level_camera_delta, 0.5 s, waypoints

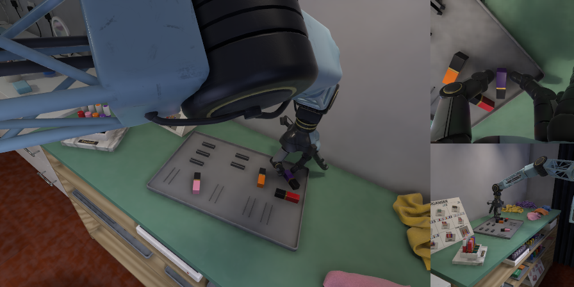R 287 545 529, 1 100 0, 95 -1 31, 27, tips 0 -27 176, 30 124 157, 0 24 178, -30 122 160. Camera 581, 5 65 76, 100 -8 0

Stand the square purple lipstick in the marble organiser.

R500510500500500500501t500499500i500500500m500501500r500504496
